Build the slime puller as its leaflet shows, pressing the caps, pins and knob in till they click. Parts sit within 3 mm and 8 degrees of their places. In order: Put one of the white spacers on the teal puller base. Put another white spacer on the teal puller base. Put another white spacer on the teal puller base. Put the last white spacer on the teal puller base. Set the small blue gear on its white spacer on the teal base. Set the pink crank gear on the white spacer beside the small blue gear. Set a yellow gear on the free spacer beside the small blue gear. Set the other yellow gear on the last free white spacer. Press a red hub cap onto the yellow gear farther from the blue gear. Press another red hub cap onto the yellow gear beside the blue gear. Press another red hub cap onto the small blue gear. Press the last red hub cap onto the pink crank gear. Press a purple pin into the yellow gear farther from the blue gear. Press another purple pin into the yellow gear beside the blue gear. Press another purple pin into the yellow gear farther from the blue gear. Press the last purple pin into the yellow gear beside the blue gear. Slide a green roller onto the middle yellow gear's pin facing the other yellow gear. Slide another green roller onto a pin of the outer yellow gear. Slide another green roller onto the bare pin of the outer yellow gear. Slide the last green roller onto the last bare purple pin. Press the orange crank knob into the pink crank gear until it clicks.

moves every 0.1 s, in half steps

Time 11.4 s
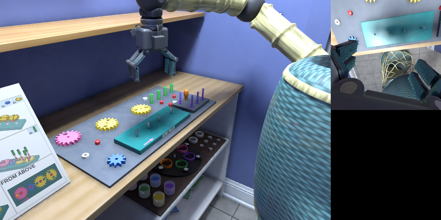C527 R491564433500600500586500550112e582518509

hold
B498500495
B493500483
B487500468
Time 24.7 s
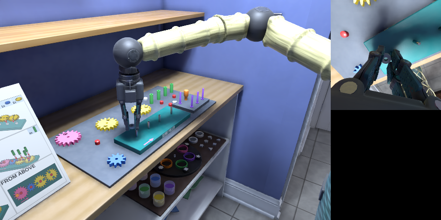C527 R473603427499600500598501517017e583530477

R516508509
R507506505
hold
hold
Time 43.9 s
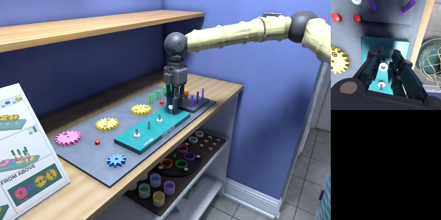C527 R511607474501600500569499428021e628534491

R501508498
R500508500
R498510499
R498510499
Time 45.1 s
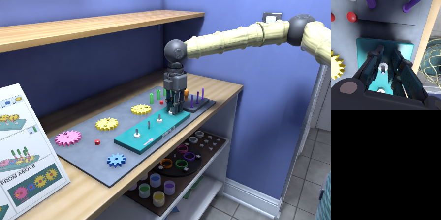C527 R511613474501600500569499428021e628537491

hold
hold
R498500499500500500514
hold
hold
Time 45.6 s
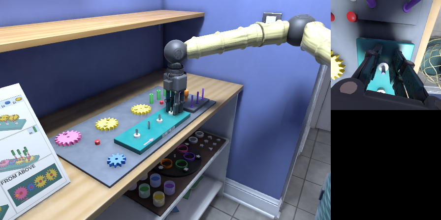C527 R511614474501600500569499428027e627537491

hold
R501490498
R501476498
R501458503500488500500
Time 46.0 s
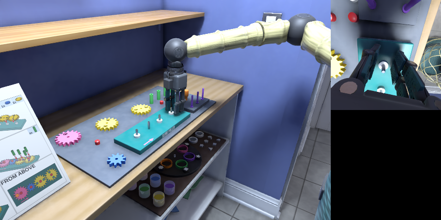C527 R511611474501600500569499428035e628536491

R499442512500468500500
R498438528500450500500
R498450542500440500500
R498468552500434500500
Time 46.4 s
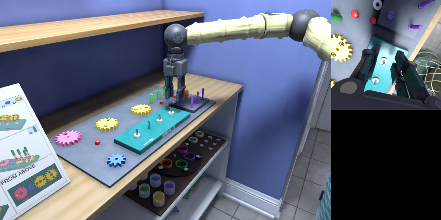C527 R511599480501600500590499456035e629533490

R496480555502432501500e499508502
R495490557503432499500e496512502
R496496555500434500500e496512502
R497502554500434500500e496512502
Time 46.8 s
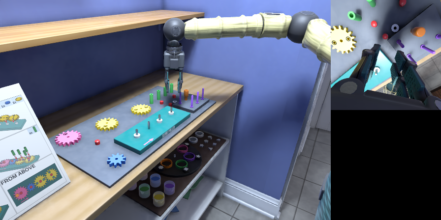C527 R510597492501600500600499505035e629535491

R497506554502432501500
R495514553502432501500
R497526551502434501500
R497538544503436499500
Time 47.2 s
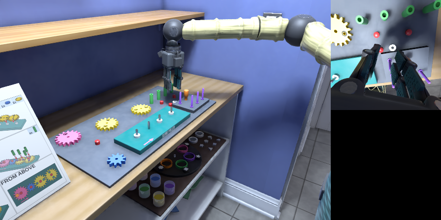C527 R509600504500600500584500553035e628538491

R498546535503442499500
R498548520500454500500
R498542511500468500500
R501530503502480501500
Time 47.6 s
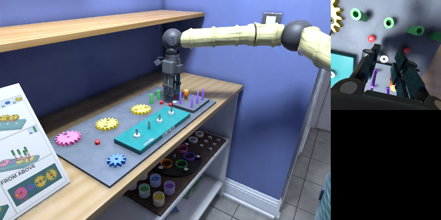C527 R509610510501600500560500580035e626543492

hold
hold
R498498499
R498500499
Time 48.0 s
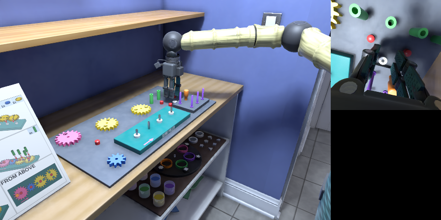C527 R509612510500600500557499582035e626543492

hold
R501498498500500500494
hold
hold
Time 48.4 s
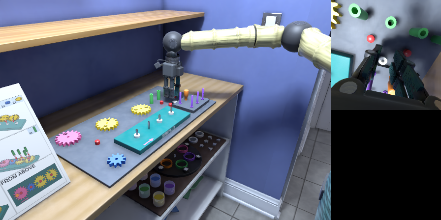C527 R509612510500600500557500582029e627543492

hold
R498500499
R498510499
R499520497
R499524497
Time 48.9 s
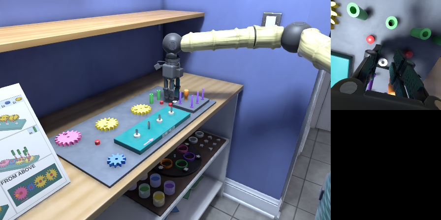C527 R509614510500600500557499582029e626544492

R498520499
R498516499
R498512499
R501506498
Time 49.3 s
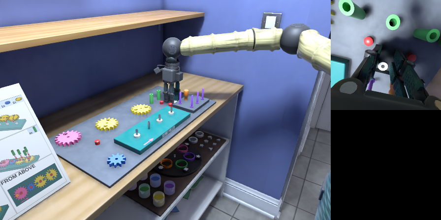C527 R508618510500600500557499582029e626546492

hold
hold
hold
R498498499501500498471
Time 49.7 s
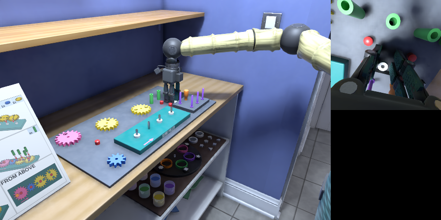C527 R509619510500600500557499582029e626546492

hold
hold
hold
hold
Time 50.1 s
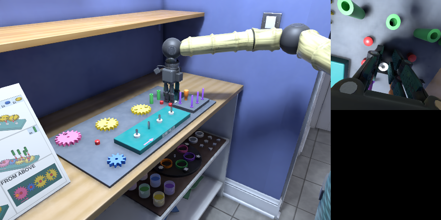C527 R508619510501600501557499582021e625546492

hold
hold
R500488500
R499474497500502500500e503496499
R495454482499512502500e503492499
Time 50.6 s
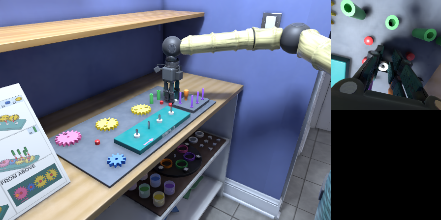C527 R508617510501600501558499582021e626545492

R489444466500526500500
R484446443500542500500
R476460423498552499500
R474474414498558499500
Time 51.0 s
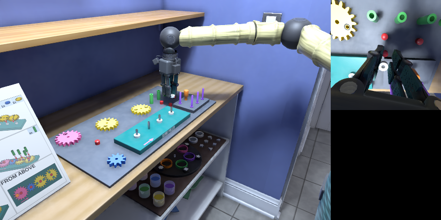C527 R506606501500600501576499565021e624540491

R474484414498562499500
R475492417500564500500
R475496420500564500500
R475498420498562499500e468490493
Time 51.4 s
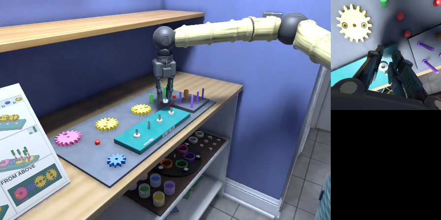C527 R499603480501600501598499518021e618535489

R476498418498562499500e468492493
R476500415499564502500e465488491
R474500414499562502500e462486488
R474502414500556500500e457488488
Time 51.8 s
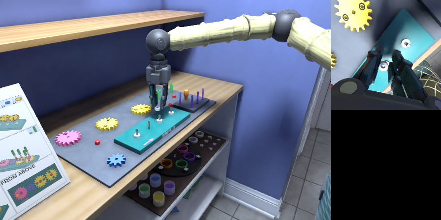C527 R494603462501600500596500471021e610533487

R477504421500548500500
R481504436498534499500
R485504451497522501500
R490506469499514502500
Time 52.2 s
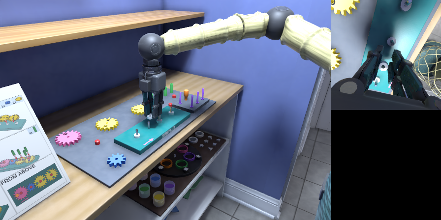C527 R490604447501600500584499446021e602530485

R494506484500508500500
R497502493
hold
hold
R500500500
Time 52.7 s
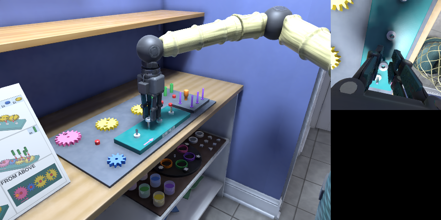C527 R489605445501600500582499443021e601530484

R500504500
R500506500
R500508500
R500510500
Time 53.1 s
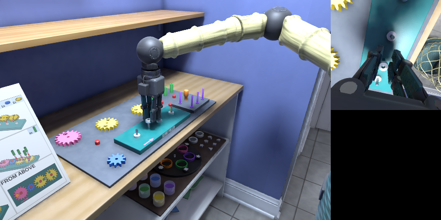C527 R489606445501600500582499443021e601531484

R499510497
R498510499
R500510500
R500510500
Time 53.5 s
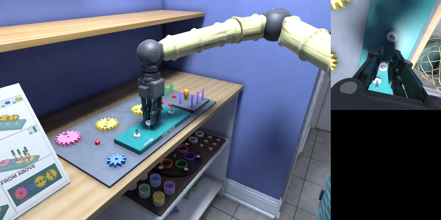C527 R489608445501600500582499443021e600532484

R500510500
R500510500
R498510499
R498508499
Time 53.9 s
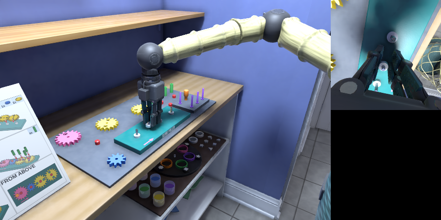C527 R489611445501600500582499443021e600533484

R500508500
R500510500
R498510499
R498508499
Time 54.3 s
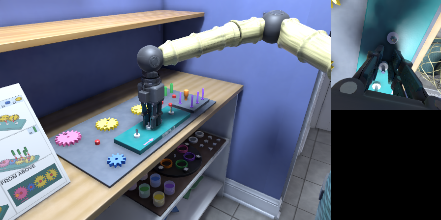C527 R489613445501600500582499443021e600534485

R498506499
R498504499
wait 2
R500500500502500501540
R500500500502500501540
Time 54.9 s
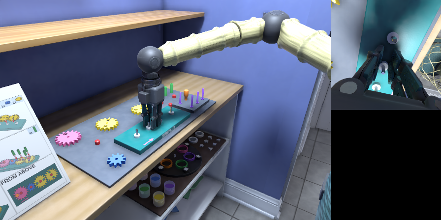C527 R489613445501600500582500443021e600534485

R500500500500500500540
R498496499500500500540
R498484499500500500517
R499472494
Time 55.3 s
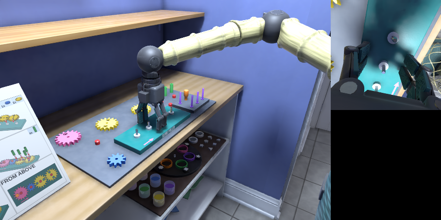C527 R489612445501600500582500443074e600533484

R488460475
R474458450e465482483
R458470427e444486476
R451484413e429488469
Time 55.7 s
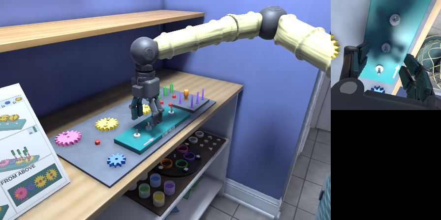C527 R484604435500600500582500443074e593529481

R449492409
R450498407
R449504409
R450512410
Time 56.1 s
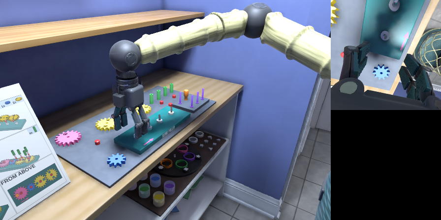C527 R472604415501600501582500443074e576527472

R456522419
R463528433499498502500
R477532460e464524482
R489532480
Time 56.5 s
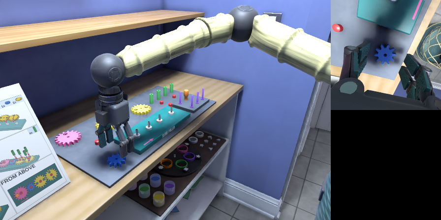C527 R465608401501600500583500444074e563530464

R496520495
R499506497
hold
hold
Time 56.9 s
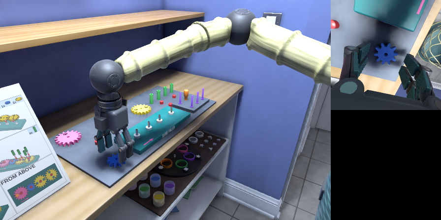C527 R464612400500600500583500444074e562531464

hold
hold
R500500500
hold
R501500503
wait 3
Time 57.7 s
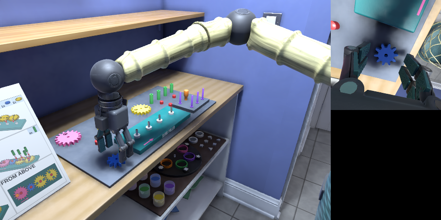C527 R464612400500600500583500444074e562531464

R501510498
R501522498500502500500
R500526500
R500522500
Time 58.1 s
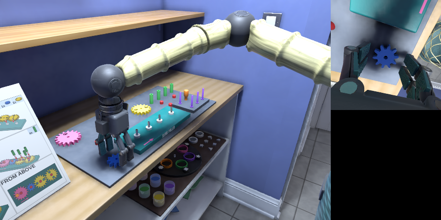C527 R464616400500600500582500443074e562533465

R500516500
R500512500
hold
hold
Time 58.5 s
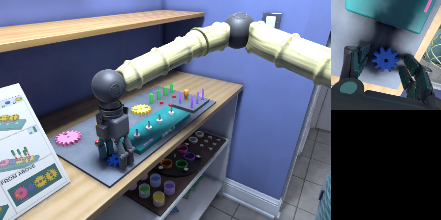C527 R464618400500600500582500443074e562534465

hold
R498500499500500500460
R498500499500500500460
R501500498500500500460
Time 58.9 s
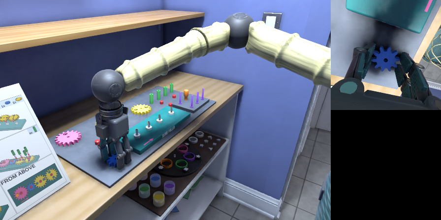C527 R464618400500600500582500443055e561534465

R501500498500500500460
R500500500500500500490
R500500500500500500490
R500494500500500500490
R500482500
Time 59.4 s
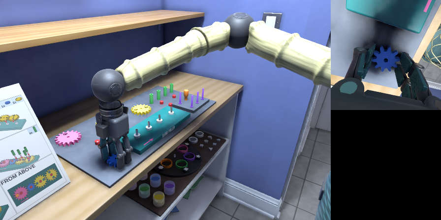C527 R464618400500600500582500443055e562534465

R504464505500502500500
R508446513500506500500
R517442531500510500500
R531450553501514498500
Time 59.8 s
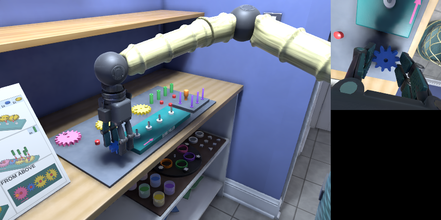C527 R467607405500600500579500439055e566529466

R540464569501516498500
R543478575500518500500e566496538
R543490578500518500500
R544498581500518500500
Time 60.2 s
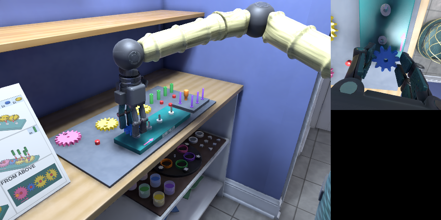C527 R476603422500600500570500429055e580527474

R542500577501518498500
R541502572501516498500
R533504561500512500500
R526506550500508500500
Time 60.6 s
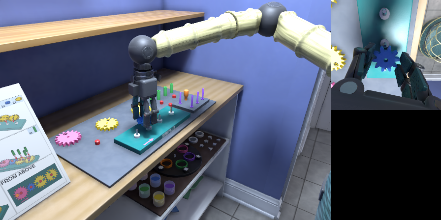C527 R484603437500600500562500421055e593527480

R519506535501504498500
R511506520501502498500
R504504508
hold
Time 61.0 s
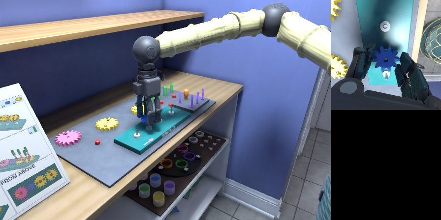C527 R487605441501600500560500420055e597527482

hold
hold
hold
hold
R499500497
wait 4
R498502499
